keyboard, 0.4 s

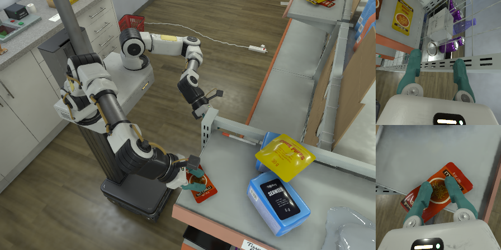R 6 598 309, 71 70 4, 6 0 -100, 23. L 77 757 613, 52 47 -71, -40 -60 -69, 56. Camera 961, -3 77 64, 100 4 0

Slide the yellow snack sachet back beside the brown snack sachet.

L> a49 r60 s36 k12 q4 j8
